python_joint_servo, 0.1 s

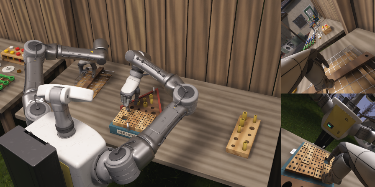R joints 96 27 -64 89 136 -101 -90, 490 58 115, 0 1 -100, -100 0 0, 28, tips 13 19 134, 16 79 136, 7 47 80, -11 44 71. L joints 94 74 -97 101 86 -107 151, 614 484 70, 0 0 -100, 33 -94 0, 25, tips 14 -22 134, 17 -79 136, 6 -47 80, -11 -44 71. Torso joints 579. Base. Camera -511 -834 1188, 62 51 -60, 61 -79 -4
right.servo_j([1.674, 0.465, -1.118, 1.554, 2.365, -1.771, -1.575])
right.gripper.move(0.028)
right.move_thumb(0.013, 0.019, 0.134)
right.move_index(0.016, 0.079, 0.136)
right.move_middle(0.007, 0.047, 0.080)
right.move_ring(-0.011, 0.044, 0.071)
left.servo_j([1.643, 1.298, -1.699, 1.765, 1.506, -1.861, 2.630])
left.gripper.move(0.025)
left.move_thumb(0.014, -0.022, 0.134)
left.move_index(0.017, -0.079, 0.136)
left.move_middle(0.006, -0.047, 0.080)
left.move_ring(-0.011, -0.044, 0.071)
torso.move(0.579)
base.move(0.000, 0.000, 0.000)

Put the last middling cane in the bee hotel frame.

right.servo_j([1.642, 0.574, -1.114, 1.625, 2.374, -1.695, -1.466])
right.gripper.move(0.020)
right.move_thumb(0.014, 0.026, 0.134)
right.move_index(0.016, 0.074, 0.136)
right.move_middle(0.007, 0.048, 0.081)
left.gripper.move(0.026)
left.move_thumb(0.014, -0.022, 0.135)
left.move_index(0.017, -0.080, 0.136)
